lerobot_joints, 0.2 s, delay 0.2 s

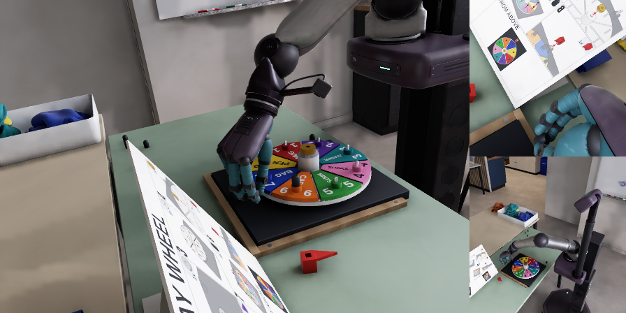R joints -60 60 -49 96 104 33 -79, 574 278 91, 0 0 -100, 87 50 1, 7, tips 15 35 124, 24 56 125, 6 57 125, -10 41 57, -21 41 51. Torso joints 719. Base. Camera 758 813 448, -25 -86 -45, -93 34 -12
{"j1.pos": -60.3, "j2.pos": 59.5, "j3.pos": -49.3, "j4.pos": 95.7, "j5.pos": 104.4, "j6.pos": 32.7, "j7.pos": -79.4, "grip.pos": 7, "thumb_x.pos": 15.2, "thumb_y.pos": 34.5, "thumb_z.pos": 123.8, "index_x.pos": 23.8, "index_y.pos": 56.0, "index_z.pos": 125.3, "middle_x.pos": 6.0, "middle_y.pos": 56.5, "middle_z.pos": 125.3, "ring_x.pos": -9.7, "ring_y.pos": 41.1, "ring_z.pos": 56.8, "little_x.pos": -21.4, "little_y.pos": 40.6, "little_z.pos": 51.4, "t1.pos": 719.5, "forward.pos": 0.0, "left.pos": 0.0, "turn_left.pos": 0.0}

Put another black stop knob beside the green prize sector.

{"j1.pos": -74.8, "j2.pos": 48.9, "j3.pos": -52.4, "j4.pos": 116.7, "j5.pos": 115.3, "j6.pos": 33.5, "j7.pos": -97.6, "grip.pos": 0, "thumb_x.pos": 15.3, "thumb_y.pos": 45.7, "thumb_z.pos": 120.8, "index_x.pos": 22.5, "index_y.pos": 50.1, "index_z.pos": 123.4, "middle_x.pos": 5.9, "middle_y.pos": 50.5, "middle_z.pos": 122.3, "ring_x.pos": -10.2, "ring_y.pos": 43.5, "ring_z.pos": 55.6, "little_x.pos": -21.6, "little_y.pos": 42.0, "little_z.pos": 51.1, "t1.pos": 719.5, "forward.pos": -0.1, "left.pos": -0.1, "turn_left.pos": 0.0}
